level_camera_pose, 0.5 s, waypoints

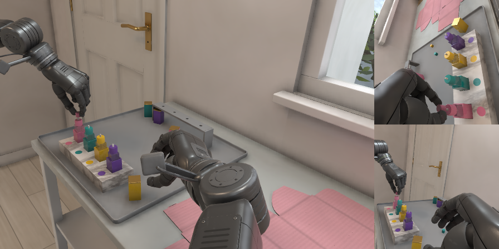R -40 314 461, -54 70 47, 10 -50 86, 36, tips 15 21 124, 21 72 125, 4 72 125, -12 73 122, -28 75 109. L -277 350 758, 7 97 25, -95 -1 30, 1, tips 15 -36 125, 16 -60 126, 6 -44 67, -10 -42 60, -21 -41 54. Base. Camera 472, 2 44 90, 100 -5 0
R490578365446570547510450586036t500500500i500500500m500500500r500500500l500500500 L431587439507597525405499530001t500500500i500500500m500500500r500500500l500500500 B500500500

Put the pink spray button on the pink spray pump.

R490578365446570547510450586037 L431590440507597525405499530000t501494498i501506498
